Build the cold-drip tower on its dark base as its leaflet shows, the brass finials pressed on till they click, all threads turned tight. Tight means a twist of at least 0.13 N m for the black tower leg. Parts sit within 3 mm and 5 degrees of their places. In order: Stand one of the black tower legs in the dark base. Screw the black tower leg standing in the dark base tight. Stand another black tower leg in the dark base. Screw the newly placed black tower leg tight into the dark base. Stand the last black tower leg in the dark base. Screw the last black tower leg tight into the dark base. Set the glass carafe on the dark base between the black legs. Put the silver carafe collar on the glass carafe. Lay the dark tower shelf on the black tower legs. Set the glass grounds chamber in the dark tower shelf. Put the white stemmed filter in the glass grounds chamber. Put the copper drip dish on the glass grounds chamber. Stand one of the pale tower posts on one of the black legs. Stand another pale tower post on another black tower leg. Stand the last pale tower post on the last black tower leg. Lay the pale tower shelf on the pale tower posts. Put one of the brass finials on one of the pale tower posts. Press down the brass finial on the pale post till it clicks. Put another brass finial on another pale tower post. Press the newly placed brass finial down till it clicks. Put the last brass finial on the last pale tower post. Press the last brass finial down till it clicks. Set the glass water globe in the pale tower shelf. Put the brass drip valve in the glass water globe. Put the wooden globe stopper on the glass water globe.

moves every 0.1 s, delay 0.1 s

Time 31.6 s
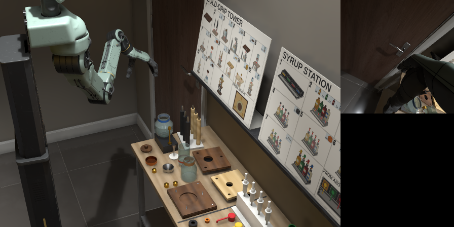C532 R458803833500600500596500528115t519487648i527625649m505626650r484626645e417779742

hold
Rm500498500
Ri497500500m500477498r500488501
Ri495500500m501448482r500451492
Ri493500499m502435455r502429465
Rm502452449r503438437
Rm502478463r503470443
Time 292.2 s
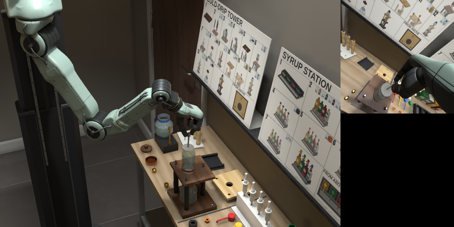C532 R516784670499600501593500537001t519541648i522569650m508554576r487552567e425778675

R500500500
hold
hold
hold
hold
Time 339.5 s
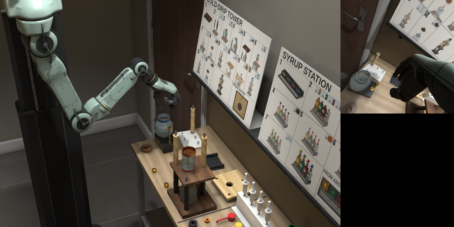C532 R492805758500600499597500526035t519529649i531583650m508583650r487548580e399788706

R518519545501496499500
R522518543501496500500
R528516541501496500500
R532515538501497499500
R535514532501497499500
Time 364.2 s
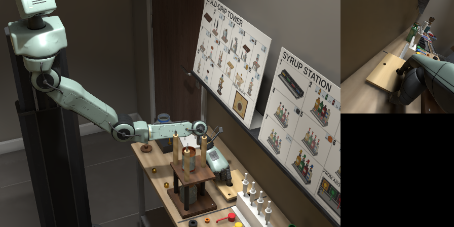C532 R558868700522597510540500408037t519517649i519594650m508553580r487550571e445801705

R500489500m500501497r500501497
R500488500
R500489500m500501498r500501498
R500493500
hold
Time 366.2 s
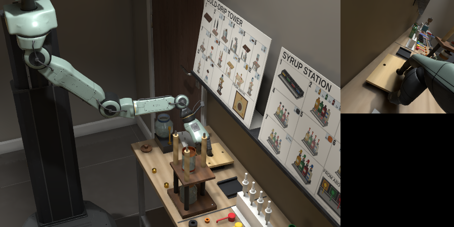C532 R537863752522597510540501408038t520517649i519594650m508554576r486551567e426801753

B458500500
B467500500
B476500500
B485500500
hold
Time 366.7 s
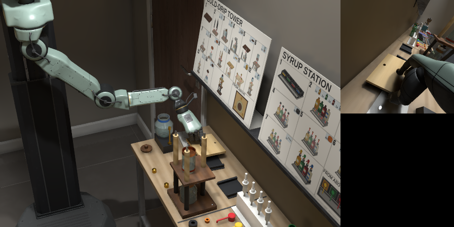C532 R531863769522597510540500408038t520517649i519594650m508554576r486551567e418801773

hold
hold
hold
hold
R498491495
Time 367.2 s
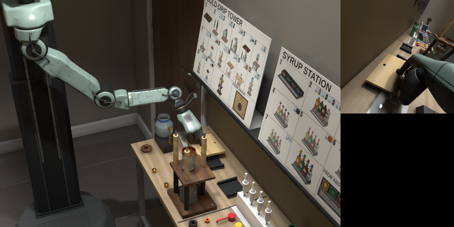C532 R530863769522597510540501408038t520517649i519594650m508554576r486551567e417801774

R496482487
R494472480500501500500
R492463475
R491456472t501526496i504473495
R490454472499501500500
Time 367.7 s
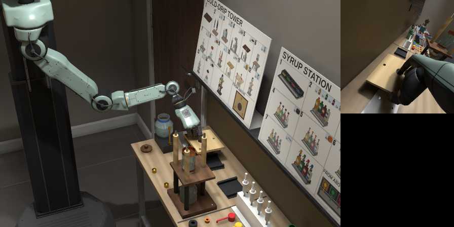C532 R528848760522597510539501408038t520517649i519594650m508554576r486551567e415804770

R491454472
R492453472
R491452472500501500500
R491452473
R491453472
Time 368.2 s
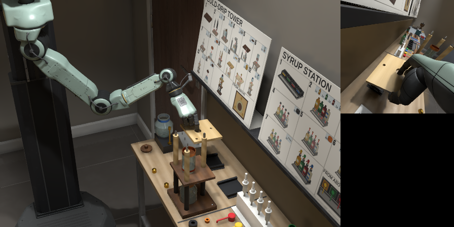C532 R523823745523597510538500407038t519517649i519594650m508554576r486551567e415804764

R491453471
R491454470
R492456469
R492457466
R492458464
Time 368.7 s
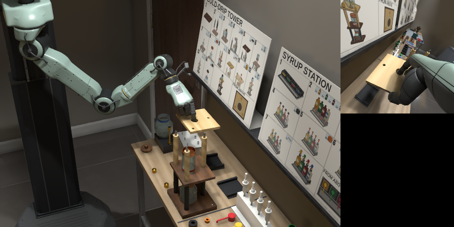C532 R518798728523597510538500407038t519517649i519594650m508554576r486551567e421798756

R492461461
R492466459
R492470456
R493474452
R494481449
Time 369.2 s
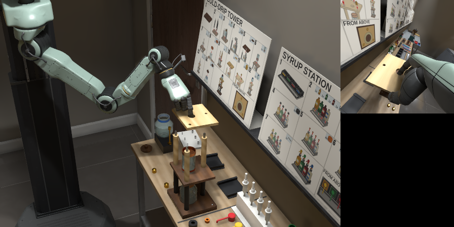C532 R514779705522597510538500407038t519517649i519594650m508554576r486551567e428788742

R495489450
R496497456
R497503464
R498509478
R499510490
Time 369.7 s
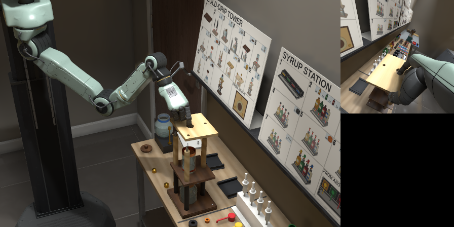C532 R512777681522597510538501408038t519517649i519594650m508554576r486551567e427782727

R499506497
hold
Rt503527495
R500499500
hold
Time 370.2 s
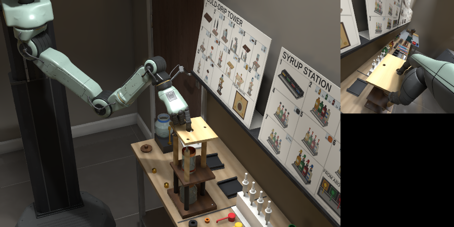C532 R511779680522597510538500407038t519517649i519594650m508554576r486551567e426784726

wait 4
R499499500
hold
R499499500
hold
hold
R498503500500500497500
R497506500501500495500
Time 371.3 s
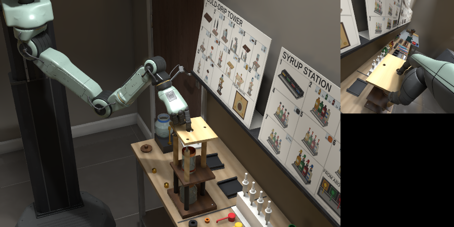C532 R511779680522597509538500407038t519517649i519594650m508554576r486551567e426784726

R497508500502500495500
R498507500502500496500
R498507500
R499507500
R500506500
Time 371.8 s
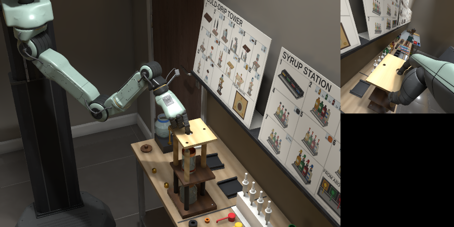C532 R510783680529595512538500407038t519517649i519594650m508554576r486551567e422789726

R500507500
R499508500
R499508500
R500507500
R500507500
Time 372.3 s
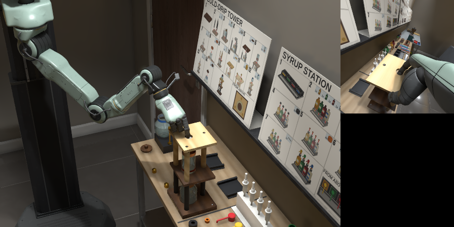C532 R510788680529595512538500407038t519517649i519594650m508554576r486551567e420791727

hold
hold
hold
hold
hold
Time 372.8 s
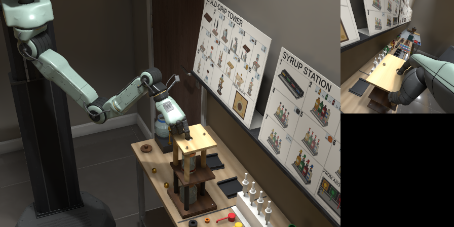C532 R511790680529595512538500407038t519517649i519594650m508554576r486551567e419792727

R500500500t501514498i501486498
Rt499500500i500499500
Rt500499500i500501500
hold
Rt501500500i500501500
Rt500499500
Rt500495500i500504500m500500501r500500501
Rt500493500i501507500m500499506r500498506
Rt500495500m500498509
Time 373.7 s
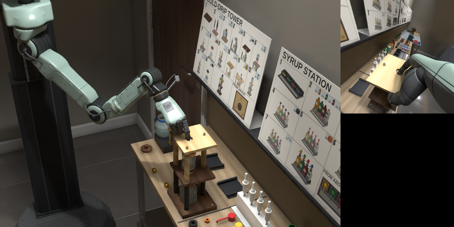C532 R511790680529595512538500407043t519514649i519597650m508554576r486551567e419792727

Rt500498500i500503500m500498509r500499506
Rm500500507r500499507
Ri500499500m500501505r500499506
Ri500499500
Rm500500502r500500502
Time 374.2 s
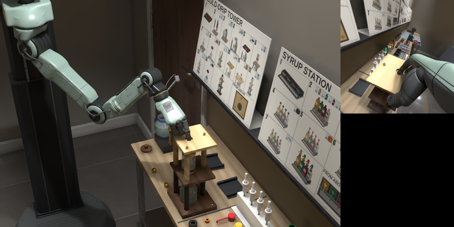C532 R511790680529595512538500407049t519509649i519603650m508552587r487549578e419793727

hold
R499497500
R499492500
R500486500
R500482500
R500484500
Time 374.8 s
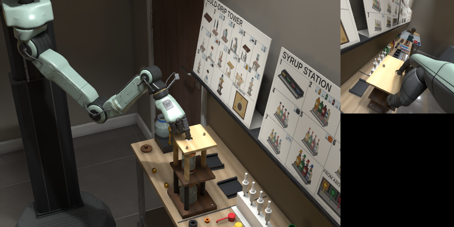C532 R510786680529595512538500407049t519509649i520602650m508552589r487549580e420791727

R500489500
R500493500
R500497500
hold
hold
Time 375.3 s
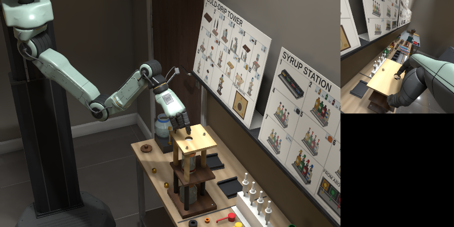C532 R511781680529595512538500407049t519509649i520602650m508552589r487549580e422788726

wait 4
R491497498500501500500t500504500i500497500
R481493496500503500500t500507500i500493500
R469494495499507501500t500510500i500490500
R460499495499510503500t500511500i500489500
R459514499499513505500t500511500i500489500
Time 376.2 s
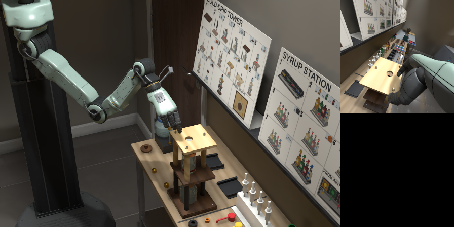C532 R500779678529595509531499405038t519517649i520594650m508552589r487549580e420790725

R464528502499515506500t500510500i500493500
R473540506500516507500t500508500i500495500
R482547509500515508500t500502500i500496500
R490552512500514508500t501499500i500498500
R497552513500514507500t501505499i501492499m500500499r500500499
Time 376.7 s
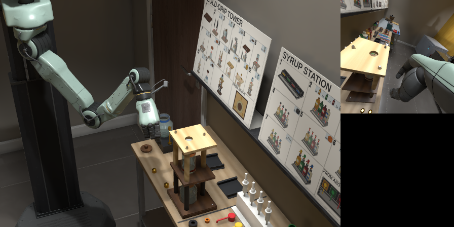C532 R484798680520598501503500400021t519528649i520585650m508552589r487549580e412802733

R501552513500513507500t500501500i500498500m500500501r500499500
R504552514500512507500t500504499i500495499m500501500r500500499
R507551515501511506500t499499500i499502500m500500501r500500501
R510549515501510505500t500499500
R511549515501509505500
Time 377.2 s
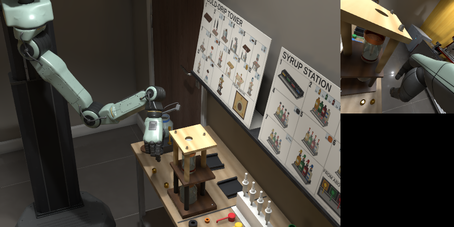C532 R486827688508600499480500402017t519531648i520581650m508552589r487548579e409807742

R512547515501508504500
R511540512501507503500
R509533510501505502500
R506523506501503501500
R503515503
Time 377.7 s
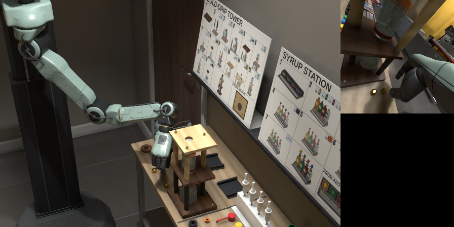C532 R491850695500600500467500406019t520530648i520582650m508552590r487548580e413804745

R501507501500500500500
hold
R500499501
hold
hold
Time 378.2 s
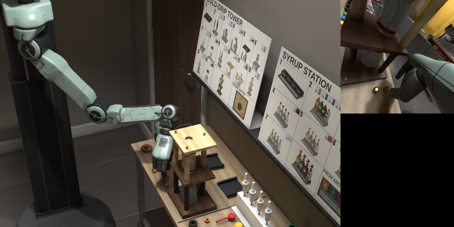C532 R492853695500600500466500406019t520530648i520582650m508552590r487548580e414804745

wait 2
R500508499
R500517499
R499522499
R499523500
R500523500
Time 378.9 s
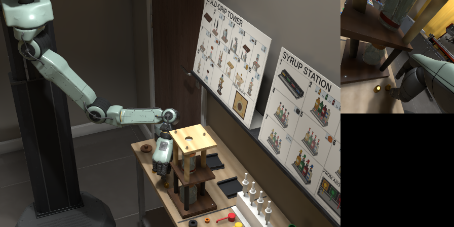C532 R491859695500600500466500406019t520530648i520582650m508552590r487548580e414804745

R500521500
R500518500
R499514500
R500507500
hold
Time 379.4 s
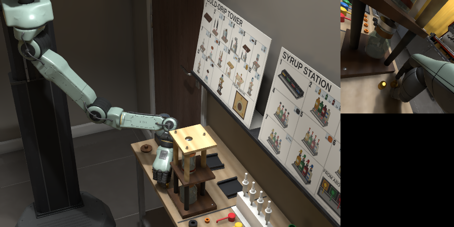C532 R491870695500600500466500406019t520530648i520582650m508552590r487548580e414804745

R500499500
hold
Rt500501500i500499500
Rt500504500i501496500
hold
Rt500504500i500496500
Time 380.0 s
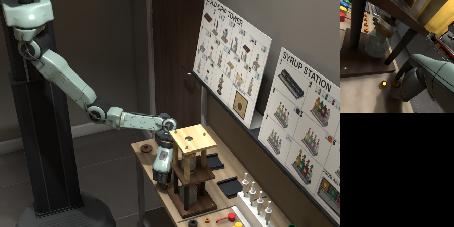C532 R491870695500600500466500406016t520532648i521580650m508552590r487548580e414804745

Rt500503500i500496500
Rt500503500i500496500
Rt499503500i500496500
Rt499503500i500496500
Rt500503500i501496500
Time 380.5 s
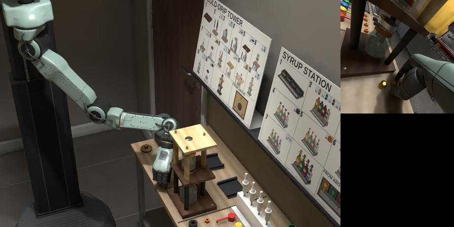C532 R491870695500600500466500406008t520536648i521575650m508552590r487548580e414804745

Rt501500500i500499500
Rt501504499i501496499m500500498r500500498
Rt501508498i501492497m500499496r500500496
Rt500510497i501491497
Rt500510497i501491497m500500496r500500496
